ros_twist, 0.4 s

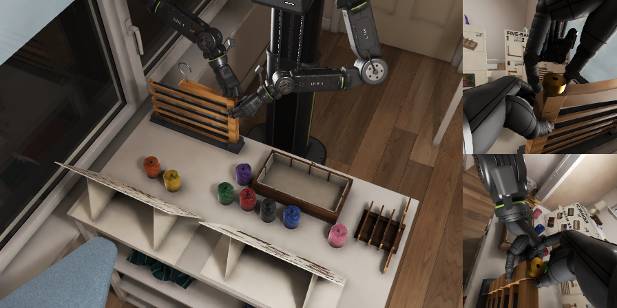R 415 -19 274, 0 1 -100, 50 87 1, 10, tips -3 24 105, 27 56 105, 5 38 58, -8 35 53, -18 33 48. L 418 -17 209, 0 -77 -64, -100 0 0, 23, tips 13 -19 105, 20 -54 106, 6 -55 105, -9 -36 47, -18 -35 43. Base. Camera 1435 551 1463, -53 -30 -79, -46 89 -4

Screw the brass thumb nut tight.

right_twist: {linear: {x: 0.000, y: 0.000, z: 0.000}, angular: {x: 0.00, y: 0.00, z: 0.00}}
right_gripper: {position: 0.000}
right_thumb: {thumb_x: 0.038, thumb_y: 0.025, thumb_z: -0.002}
right_index: {index_x: -0.021, index_y: -0.032, index_z: -0.011}
right_middle: {middle_x: 0.000, middle_y: 0.000, middle_z: 0.000}
right_ring: {ring_x: 0.000, ring_y: 0.000, ring_z: 0.000}
right_little: {little_x: 0.000, little_y: 0.000, little_z: 0.000}
left_twist: {linear: {x: 0.000, y: 0.000, z: 0.000}, angular: {x: 0.00, y: 0.00, z: 0.00}}
left_gripper: {position: 0.008}
left_thumb: {thumb_x: 0.000, thumb_y: 0.000, thumb_z: 0.000}
left_index: {index_x: 0.000, index_y: 0.000, index_z: 0.000}
left_middle: {middle_x: 0.000, middle_y: 0.000, middle_z: 0.000}
left_ring: {ring_x: 0.000, ring_y: 0.000, ring_z: 0.000}
left_little: {little_x: 0.000, little_y: 0.000, little_z: 0.000}
cmd_vel: {linear: {x: 0.000, y: 0.000}, angular: {z: 0.000}}
